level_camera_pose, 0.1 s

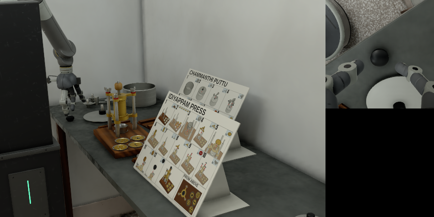R -458 595 2033, 0 100 0, 15 0 99, 55, tips 0 -40 175, 30 125 157, 0 38 178, -30 122 159. Base. Camera 1437, -1 29 96, 100 3 0
R386649758500600500515500599055t500500500i500500500m500500500r500500500 B500500500

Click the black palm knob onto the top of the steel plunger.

R386655759500600500515500599055r500503497
